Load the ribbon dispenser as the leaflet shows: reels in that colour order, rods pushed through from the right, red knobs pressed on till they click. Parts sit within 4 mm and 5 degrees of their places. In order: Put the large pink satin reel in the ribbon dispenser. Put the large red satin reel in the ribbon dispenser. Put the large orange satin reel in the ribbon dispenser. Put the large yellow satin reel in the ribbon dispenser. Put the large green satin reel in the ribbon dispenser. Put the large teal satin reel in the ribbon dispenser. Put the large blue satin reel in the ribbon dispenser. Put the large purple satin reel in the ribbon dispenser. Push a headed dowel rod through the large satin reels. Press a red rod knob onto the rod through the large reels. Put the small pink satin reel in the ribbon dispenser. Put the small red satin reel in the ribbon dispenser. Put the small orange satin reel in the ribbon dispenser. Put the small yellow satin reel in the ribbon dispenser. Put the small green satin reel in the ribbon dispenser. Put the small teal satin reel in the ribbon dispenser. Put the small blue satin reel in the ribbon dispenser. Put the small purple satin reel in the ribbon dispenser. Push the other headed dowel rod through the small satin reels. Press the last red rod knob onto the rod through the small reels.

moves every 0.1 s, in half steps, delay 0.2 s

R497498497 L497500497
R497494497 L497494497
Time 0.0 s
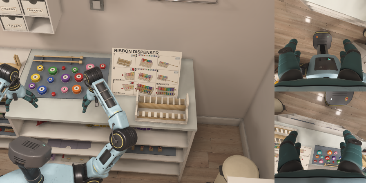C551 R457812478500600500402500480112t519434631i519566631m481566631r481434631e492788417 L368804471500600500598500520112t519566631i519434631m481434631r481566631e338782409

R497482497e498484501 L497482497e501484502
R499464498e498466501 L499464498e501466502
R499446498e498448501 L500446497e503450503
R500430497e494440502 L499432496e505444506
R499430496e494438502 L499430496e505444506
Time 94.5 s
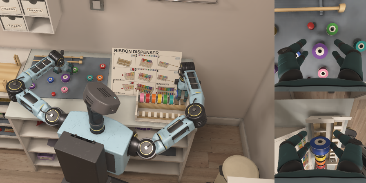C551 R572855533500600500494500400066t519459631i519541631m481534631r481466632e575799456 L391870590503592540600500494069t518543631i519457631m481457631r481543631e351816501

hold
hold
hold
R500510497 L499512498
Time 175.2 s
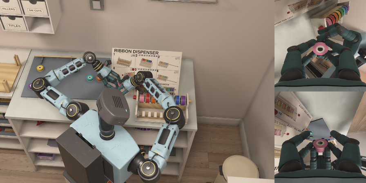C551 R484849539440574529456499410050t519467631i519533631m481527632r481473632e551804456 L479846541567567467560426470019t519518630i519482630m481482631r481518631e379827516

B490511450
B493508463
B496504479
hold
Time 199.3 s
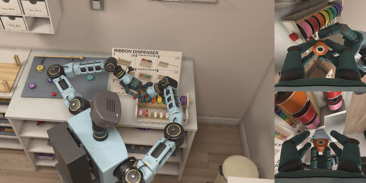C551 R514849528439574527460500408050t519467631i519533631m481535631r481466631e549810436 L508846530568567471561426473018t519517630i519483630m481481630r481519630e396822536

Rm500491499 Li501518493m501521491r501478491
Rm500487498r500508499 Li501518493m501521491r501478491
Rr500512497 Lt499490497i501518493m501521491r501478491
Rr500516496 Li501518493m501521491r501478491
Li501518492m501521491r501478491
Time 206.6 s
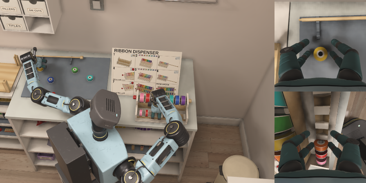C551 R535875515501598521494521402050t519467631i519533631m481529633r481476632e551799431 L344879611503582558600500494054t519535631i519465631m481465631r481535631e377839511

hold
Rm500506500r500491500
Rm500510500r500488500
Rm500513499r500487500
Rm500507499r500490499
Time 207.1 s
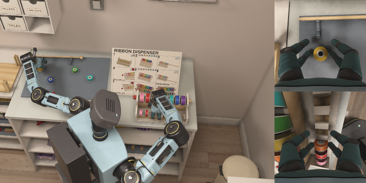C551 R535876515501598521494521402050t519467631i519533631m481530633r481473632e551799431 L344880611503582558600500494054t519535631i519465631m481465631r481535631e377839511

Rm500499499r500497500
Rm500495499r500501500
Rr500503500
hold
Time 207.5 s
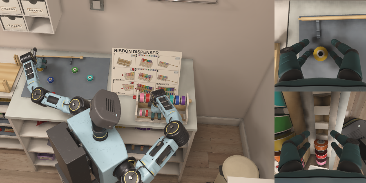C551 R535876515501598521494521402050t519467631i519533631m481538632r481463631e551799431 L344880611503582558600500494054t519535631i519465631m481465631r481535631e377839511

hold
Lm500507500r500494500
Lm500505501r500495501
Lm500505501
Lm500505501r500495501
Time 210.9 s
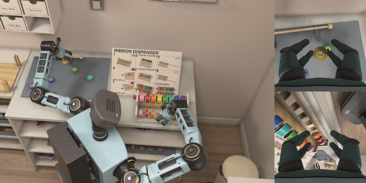C551 R544856494473589536447518417050t519467631i519533631m481535631r481465631e567795399 L393858609525584549596484478054t519535631i519465631m481474633r481528632e376838510

R529476435509534536500 L633480420490518485500e500516487
R528476439508532535500 L635480418492516484500e502514493
R522480448506526529500 L635480418492516484500e503512497
R515484462505520522500 L635482418492516484500e505508503
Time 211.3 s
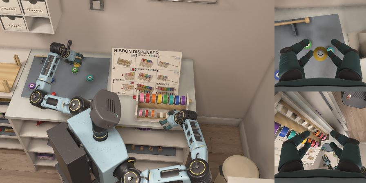C551 R549852485465581547429509431050t519467631i519533631m481535631r481465631e570799383 L414855597535584542593476471054t519535631i519465631m481474633r481528632e376841507

R509490477 L632482418490518485500e506506511
L633482420489518483500e508502516
R502498493500502503500 L633480420489518483500e509496524
L635480418492518484500e513494528
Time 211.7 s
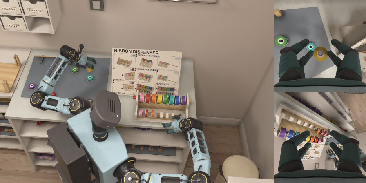C551 R552849478461575554420501440050t519467631i519533631m481535631r481465631e570802372 L435852585544582536588468465054t519535631i519465631m481474633r481528632e376842507

R500500497 L634480417492518484500e515490534
L634480417492516484500e519486542
L634480417492516484500e525480549
L635480418490516485500e526470557
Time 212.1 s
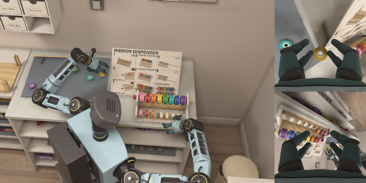C551 R552849478460574554419500441050t519467631i519533631m481535631r481465631e570802371 L456849573553580528582460459054t519535631i519465631m481474633r481528632e378842511

L633480420492518484500e531464560
L632480418492518484500e536458563
L634480417492518484500e546452569
L632480415492516484500
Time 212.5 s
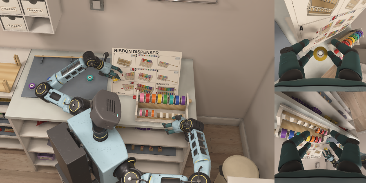C551 R552849478460574554419500441050t519467631i519533631m481535631r481465631e570802372 L474846562560577521576453455054t519535631i519465631m481474633r481528632e382837519

L630484412492516484500
L622488406490516482500
L614492396490516482500
L605496386492516484500
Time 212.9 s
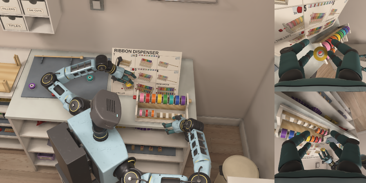C551 R552849478461574554419500441050t519467631i519533631m481535631r481465631e570802372 L498843548568573512567445450054t519535631i519465631m481474633r481528632e389829530

L600500379492516484500
L597504375490518485500
L595506373490518485500e599434543
L594504372492518484500e610430537
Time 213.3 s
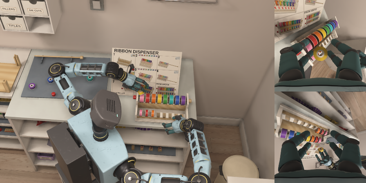C551 R552849478461574554419500441050t519467631i519533631m481535631r481465631e570802371 L515842532574567503559438448054t519535631i519465631m481474633r481528632e400819539

L593506370492516484500
L591506371492516484500
L587504375491516486500
L580504383493514488500
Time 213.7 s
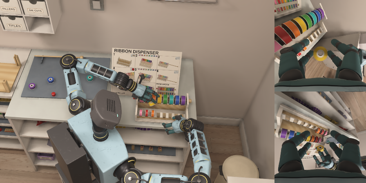C551 R552849478461574554419500441050t519467631i519533631m481535631r481465631e570802371 L530843513578562494549432446054t519535631i519465631m481474633r481528632e416808545

L569502398494510489500e623478495
L559500414e608482490
L544498433
L532498453
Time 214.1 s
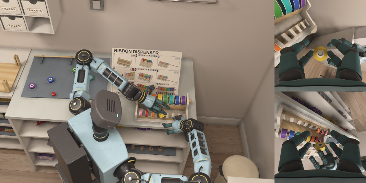C551 R552849478460574554419500441050t519467631i519533631m481535631r481465631e570802371 L543844495581557487542427445054t519535631i519465631m481474633r481528632e437802547

L518498472
hold
hold
hold
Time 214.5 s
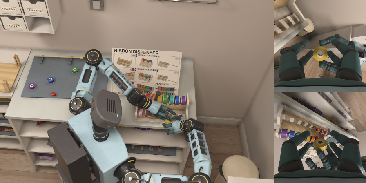C551 R552849477460574554419500441050t519467631i519533631m481535631r481465631e570802371 L549844487582555485540426445054t519535631i519465631m481474633r481528632e448800545

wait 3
L496500498
R498498501 L494500499
hold
hold
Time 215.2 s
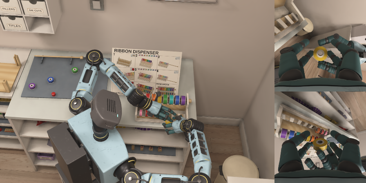C551 R552849477460574554419500441050t519467631i519533631m481535631r481465631e570802371 L550844486582555485539426446054t519535631i519465631m481474633r481528632e449801545

R497500500
hold
hold
Rm500488500r500512500
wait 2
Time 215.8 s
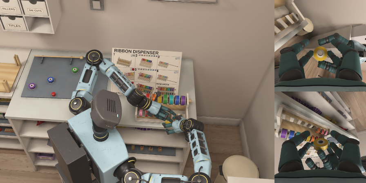C551 R552849478460574554419500441050t519467631i519533631m481534631r481466631e570802372 L550844486582555485539426446054t519535631i519465631m481474633r481528632e448801545

Rm500492499
Rm500489498r500508498
Rr500512497
Rr500515496
Rr500516496
hold
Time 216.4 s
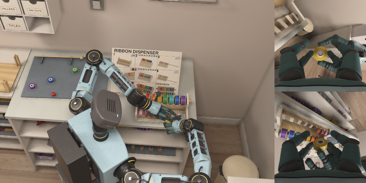C551 R552849478460574554419500441050t519467631i519533631m481527632r481474632e570802372 L550844486582555485539426446054t519535631i519465631m481474633r481528633e449801545

Rr500516496
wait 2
Lm500503500r500497500
Lm500501500r500501500
Lt500502500i500498500m500498500r500502500
Lt500501500i500499500m500497500r500503500
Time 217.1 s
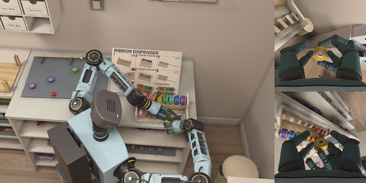C551 R552849478460574554419500441050t519467631i519533631m481528632r481476632e570802372 L550844486582555485539426446054t519535631i519465631m481474633r481528633e448801545

Lt500499500i500502500
Lt500498500i500502500m500497499r500503499
Lm500492499r500506499
Lm500494499r500504499
Lm500496499
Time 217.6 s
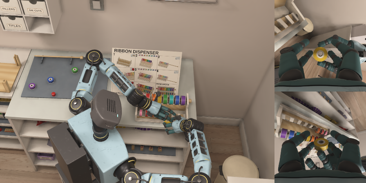C551 R552849478460574554419500441050t519467631i519533631m481529632r481477632e570802372 L550844486582555485539426446054t519535631i519465631m481471633r481531633e448801545

Lm500500499r500500499
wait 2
L497494503
L492488509
R497498500 L479476522
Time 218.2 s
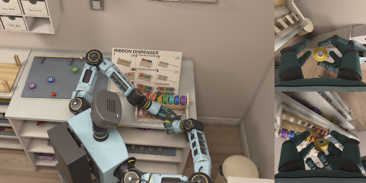C551 R552849478460574554419500441050t519467631i519533631m481529632r481477632e570802372 L550844486582555485539426446053t519534631i519465631m481466631r481534631e448801545

R497500503500498497500 L466466538500500503500
R493500511498492491500 L446464554499498506500
R492502522496486485500 L428474569498494510500e392504503
R487504534495478478500 L410490579499492514500e376520500
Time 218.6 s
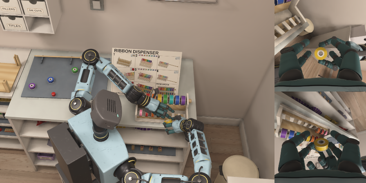C551 R552849478461574554420500441050t519467631i519533631m481529632r481477632e570802372 L547841490582555485540426446053t519534631i519465631m481466631r481534631e444800545

R484504544493472472500 L396504587498490520500
R484506550492468468500 L387516589498488523500
R483506552492466465500 L384522589496488524500
R483506555494466464500 L383526588497488525500
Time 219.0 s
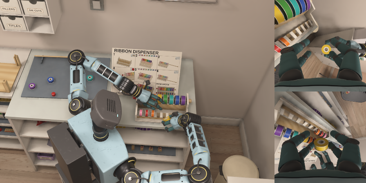C551 R550850483463580547428507431050t519467631i519533631m481529632r481477632e570799379 L533839503578561488547429448052t519534631i519466631m481466631r481534631e425802546

R482506554494466464500 L383526588496488527500
R482508554494466464500 L382526589496488527500
R482508554491466464500 L382524589496486527500e413580444
R482508554491464464500 L382526589499486527500
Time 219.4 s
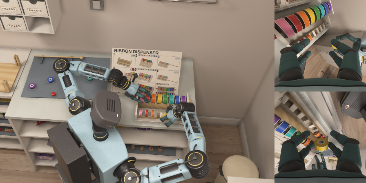C551 R548852491471588537444516419050t519467631i519533631m481529632r481477632e569796393 L515843517571570492559434453052t519534631i519466631m481466631r481534631e405815541

R482508554492464465500 L382526589499486527500
R483508552494464464500 L382526589499488527500
R482508551494466464500 L382526589497488528500e460550450
R484512550494466464500 L383526590497486528500
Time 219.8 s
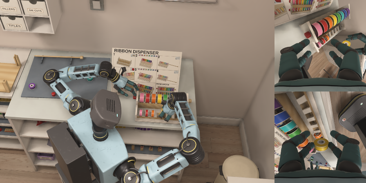C551 R546853500482594528465520409050t519467631i519533631m481529632r481477632e564793407 L497847531562578496570442459052t519534631i519466631m481466631r481534631e391827532

R484518547493468467500 L381526592497486528500
R486532540496474473500 L381526592499486527500
R491548530496480480500 L381526592499486527500e483516473
R494560521 L383524590499486527500e485510479
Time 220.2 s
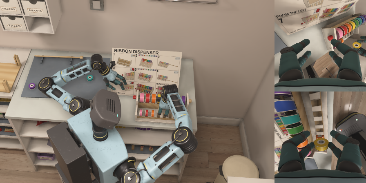C551 R544855507494597522483521404050t519467631i519533631m481529632r481477632e557792419 L481851544553585498579450464052t519534631i519466631m481466631r481534631e385834524

R499566514499494493500 L383524590497486528500e489504486
R498560510e492522522 L383524590497486528500e492496494
R499546506 L381526592499486527500e495490497
R500530503502500499500 L381526592499486527500e500490503
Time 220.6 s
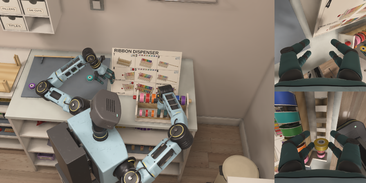C551 R543863512501598520494520402050t519467631i519533631m481529632r481477632e554795426 L462855559542591500587460470052t519534631i519466631m481466631r481534631e382837520

L380524590499486527500
L380524590499486527500e500466513
L381526592499486527500e503462516
L381526592499486527500e509462524
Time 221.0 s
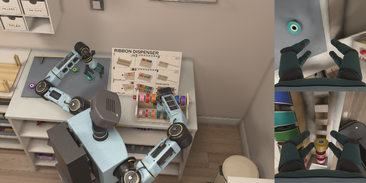C551 R543870513501598520494520402050t519467631i519533631m481529632r481477632e554797428 L444859573530595501593471477052t519534631i519466631m481466631r481534631e381836519

L381524592499486527500e518468532
L383524590500486528500e523472535
L383524590500486528500
L392528583500486526500
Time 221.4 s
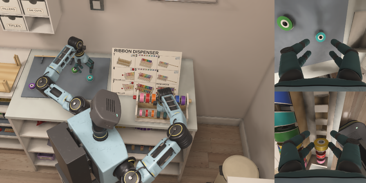C551 R543870513502598521494521402050t519467631i519533631m481529632r481477632e554798428 L423864590516599500598484485052t519534631i519466631m481466631r481534631e382830522

L406530571501488523500
L429530553501492517500
L454528532
L474520516
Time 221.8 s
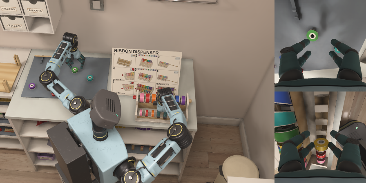C551 R543870513502598521494521402050t519467631i519533631m481529632r481477632e554798427 L407868602504600499600496492052t519534631i519466631m481466631r481534631e387826528

L489512506504498505500
hold
hold
hold
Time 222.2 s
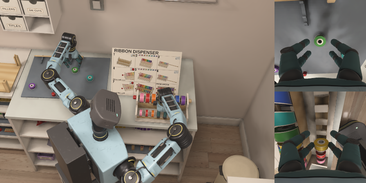C551 R543870513502598521494521402050t519467631i519533631m481529632r481477632e554798427 L403872606501600500600499494052t519534631i519466631m481466631r481534631e389824531

hold
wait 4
R502504499 L502510496t500495500i500505500m500505500r500495500
R504510502 L502526496
R504522505 L501540494t500495500i500505500m500505500r500495500
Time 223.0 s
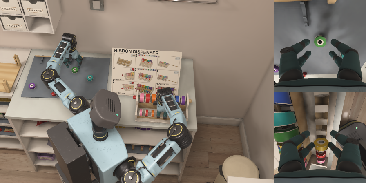C551 R543870513501598521494521402050t519467631i519533631m481529632r481477632e554798427 L403872606500600500600500494052t519534631i519466631m481466631r481534631e389824530

R502532506 L499548496t500499500i500501500m500501500r500499500
R501532504 L499544496500500500500t500495499i500507499m500507499r500493499
R500524503 L500536497t500498500i500503500m500502500r500497500
R501512502 L499524496t500494499i500508499m500508499r500492499
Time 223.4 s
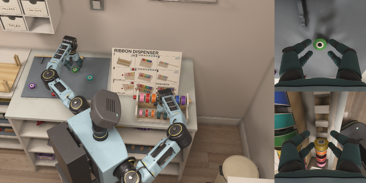C551 R543873514501598520494520402050t519467631i519533631m481529632r481477632e553799429 L403878606500600500600500494043t519529631i519470631m481471631r481530631e388825530

Lt500501500i500500501m500499500r500501500
Lt500501500
Lr500503501
Li500498500
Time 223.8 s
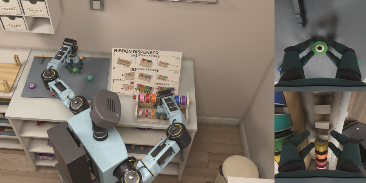C551 R544876515501598520494521402050t519467631i519533631m481529632r481477632e553801430 L403882605500600500600500494034t519526631i519475631m481475631r481525630e388825530

hold
Rm500506500r500491500
Rm500510500r500488500
Rm500513499r500487500
Rm500506499r500488499
Rm500499499r500496499
